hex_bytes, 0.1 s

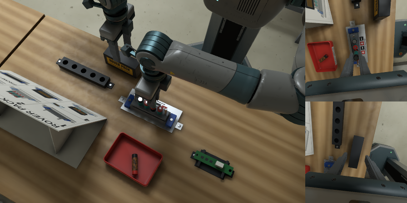R -98 775 556, 0 100 0, 45 0 89, 64. L 9 762 362, 0 100 0, 45 0 89, 17. Camera 879, 1 91 42, 100 -1 0

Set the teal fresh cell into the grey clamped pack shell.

8008008008008008008008017FD82B800800800FFF
